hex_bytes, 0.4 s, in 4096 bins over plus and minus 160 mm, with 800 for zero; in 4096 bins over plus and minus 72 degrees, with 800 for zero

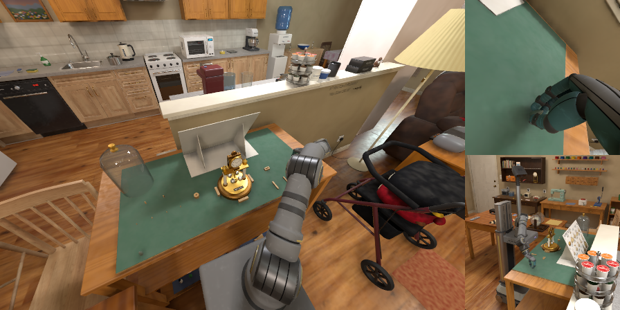R 359 630 628, 0 100 0, -20 0 98, 4, tips 12 30 104, 20 46 106, 5 48 105. Base. Camera 660, 0 68 73, 100 0 0

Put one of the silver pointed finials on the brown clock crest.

A3B78754480080081DFFF8008008008017EB7F98037EB7F8800800800
